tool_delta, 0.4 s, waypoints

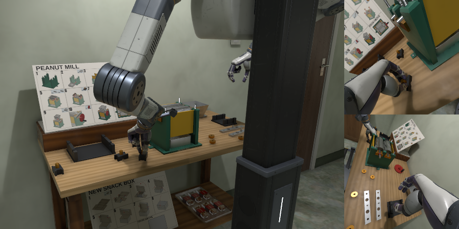R 336 213 1392, -1 100 0, -100 -1 5, 39, tips 15 20 124, 23 73 125, 6 73 125, -10 41 66, -22 39 59. L -109 447 1026, 0 100 0, 48 0 -88, 7, tips 15 -36 124, 24 -58 125, 6 -57 125, -10 -40 65, -21 -39 59. Base. Camera 1261, 0 28 96, 100 -1 0

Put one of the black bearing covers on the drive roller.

R500500500t500500500r500500500l500500500 L500500492500500500493t502480491i498512496m499510495r500500496l500500496
